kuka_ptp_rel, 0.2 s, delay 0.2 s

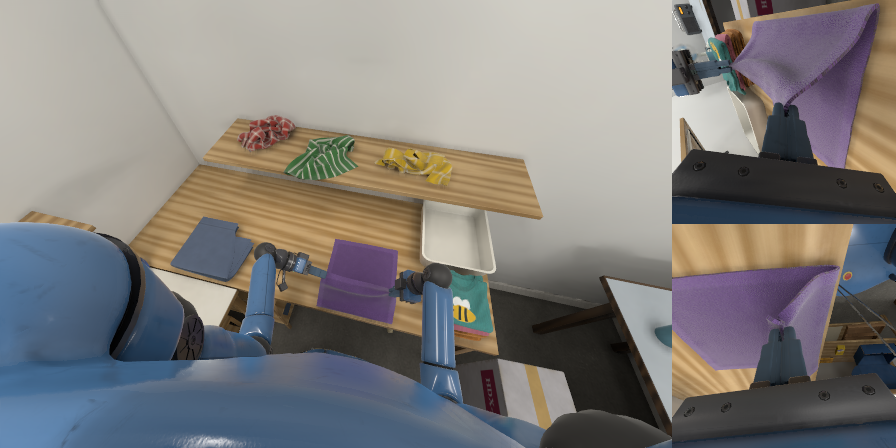R joints -3 -5 103 21 -96 -91, 410 -119 902, 2 35 -94, -99 -10 -6, 4. L joints 21 -3 88 55 -98 -33, 413 148 911, 10 -83 -55, 29 55 -78, 3. Torso joints 801. Base. Camera 101 18 1716, 56 14 -82, 24 -97 0

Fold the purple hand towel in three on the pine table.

R: PTP_REL {A1 0.47, A2 -3.60, A3 5.31, A4 0.79, A5 1.72, A6 -1.43}
R: GRIP(4.7)
L: PTP_REL {A1 1.76, A2 -2.70, A3 4.56, A4 1.49, A5 -1.70, A6 -3.87}
L: GRIP(3.9)
